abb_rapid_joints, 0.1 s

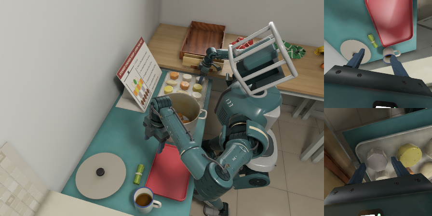R joints 110 114 -111 133 -101 84 -160, 274 -435 42, 18 0 -98, -1 100 0, 73. L joints 142 58 -121 114 109 -97 103, 396 300 236, 10 15 -98, -81 58 1, 74. Torso joints 261. Base. Camera 252 782 985, 16 -67 -73, -97 -26 3
T_ROB_R: MoveAbsJ [110.1,114.4,-111.4,133.0,-101.4,83.7,-160.4], vmax, fine, tool0;
T_ROB_R: g_MoveTo 72.8;
T_ROB_L: MoveAbsJ [142.0,58.3,-120.9,113.6,109.2,-96.8,102.6], vmax, fine, tool0;
T_ROB_L: g_MoveTo 73.9;
Set_torso [261.5];
Set_base [0.0,0.0,0.0];

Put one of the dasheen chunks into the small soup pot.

T_ROB_R: MoveAbsJ [110.3,114.5,-112.6,132.9,-102.2,83.1,-160.4], vmax, fine, tool0;
T_ROB_R: g_MoveTo 67.8;
Set_base [-0.2,-0.1,0.0];
